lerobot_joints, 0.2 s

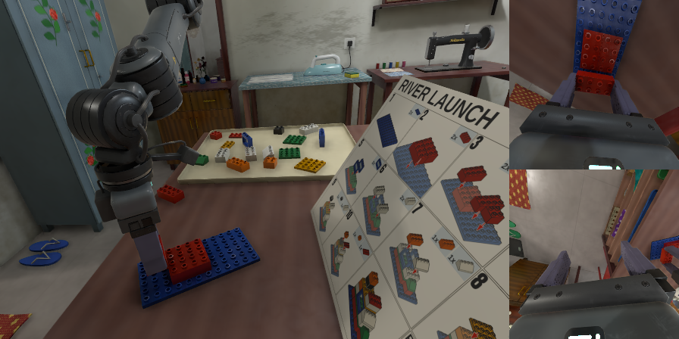R joints -22 4 -15 119 -15 -97 31, 281 -147 213, 0 0 -100, 0 100 0, 94. L joints 11 4 -24 64 -25 -71 -39, 433 115 61, 0 0 -100, 100 8 0, 62. Torso joints 663. Base. Camera 809 172 351, -85 28 -45, 35 93 -9
{"right_j1.pos": -22.3, "right_j2.pos": 4.5, "right_j3.pos": -15.4, "right_j4.pos": 119.3, "right_j5.pos": -15.4, "right_j6.pos": -96.9, "right_j7.pos": 31.3, "right_grip.pos": 100, "left_j1.pos": 11.4, "left_j2.pos": 3.6, "left_j3.pos": -23.5, "left_j4.pos": 63.5, "left_j5.pos": -24.9, "left_j6.pos": -71.1, "left_j7.pos": -39.2, "left_grip.pos": 66, "t1.pos": 662.5, "forward.pos": 0.0, "left.pos": 0.0, "turn_left.pos": 0.0}

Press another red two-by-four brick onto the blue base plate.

{"right_j1.pos": -22.3, "right_j2.pos": 4.4, "right_j3.pos": -15.3, "right_j4.pos": 119.3, "right_j5.pos": -15.5, "right_j6.pos": -96.9, "right_j7.pos": 31.2, "right_grip.pos": 100, "left_j1.pos": 12.1, "left_j2.pos": 3.4, "left_j3.pos": -24.2, "left_j4.pos": 61.8, "left_j5.pos": -24.2, "left_j6.pos": -69.9, "left_j7.pos": -39.4, "left_grip.pos": 54, "t1.pos": 662.5, "forward.pos": 0.1, "left.pos": 0.0, "turn_left.pos": 0.0}
